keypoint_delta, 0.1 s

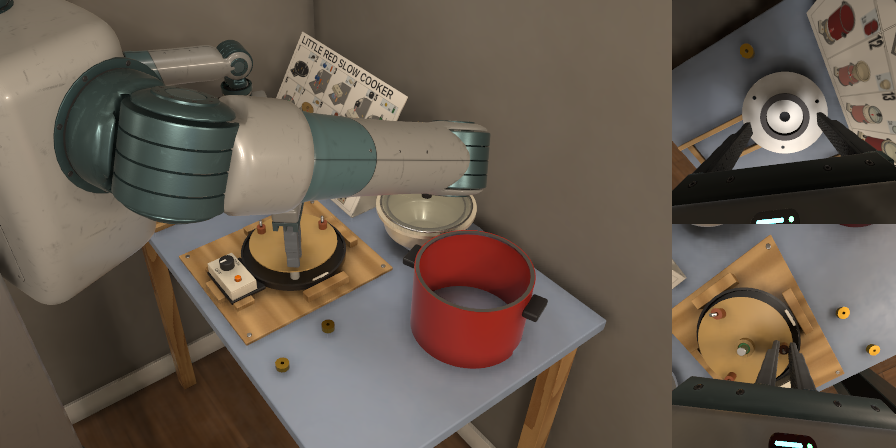R -100 884 964, 0 100 0, -9 0 -100, 18. L -236 894 1322, 0 100 0, 96 0 28, 120. Base. Camera 961, -1 64 77, 100 2 0

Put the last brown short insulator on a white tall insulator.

R500507500498499483501500518 L500500500 B500500500
